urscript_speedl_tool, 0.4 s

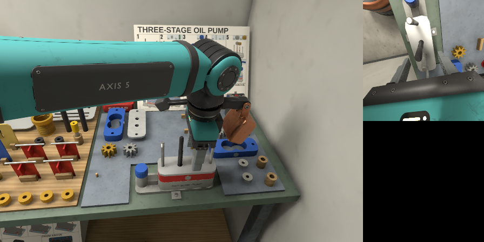R 52 409 388, -6 100 0, -13 0 99, 66. Camera 512, 3 63 78, 100 -5 0

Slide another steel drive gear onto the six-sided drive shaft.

speedl(in_tool([0.193, 0.032, -0.055, 0.00, -0.04, -0.13]), a=5)
rq_move(107)
